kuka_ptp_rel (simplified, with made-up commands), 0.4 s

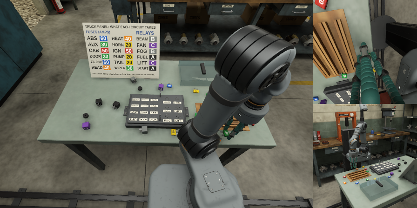R joints -16 74 -1 136 -19 55 -14, 306 -146 52, -7 -1 -100, -83 -56 6, 34. Torso joints 621. Base. Head 2 54. Camera 14 171 646, 59 2 -81, 3 -100 0

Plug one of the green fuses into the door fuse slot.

PTP_REL {A1 -14.25, A2 -6.63, A3 -1.19, A4 -2.14, A5 -8.27, A6 14.51, A7 37.68}
GRIP(31.8)
